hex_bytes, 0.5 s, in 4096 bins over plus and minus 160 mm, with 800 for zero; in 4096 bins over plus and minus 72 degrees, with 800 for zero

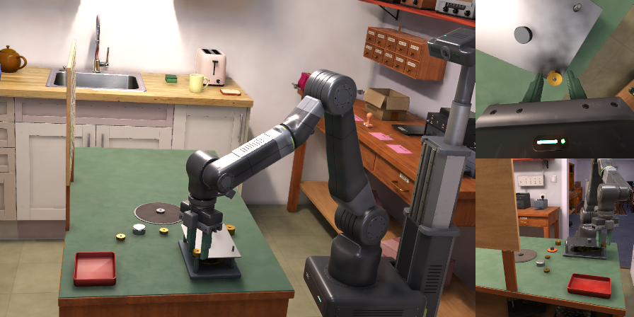R -30 719 1375, 0 100 0, 72 0 -70, 40. Base. Camera 798, 3 32 95, 99 -10 0

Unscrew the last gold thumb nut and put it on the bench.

7FF7FF8097FF803800E99800800800
